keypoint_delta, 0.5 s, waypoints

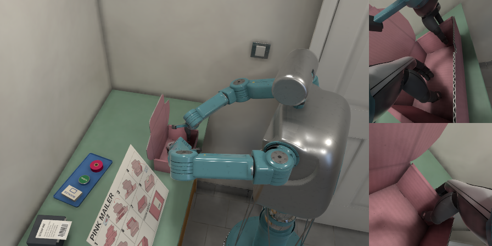R 37 1236 1227, -1 100 -7, 2 7 100, 20, tips 16 26 124, 20 62 125, 4 59 125. L -30 1248 1082, 0 100 1, 41 1 -91, 45, tips 15 -17 124, 21 -76 126, 4 -77 126. Base. Camera 2085, 1 68 73, 100 -1 0

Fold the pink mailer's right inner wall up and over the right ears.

R499500515500497501500498461t501527491i499477492m500490497 L501513498498500502501501493t501498500i501497500m500500500 B500500500
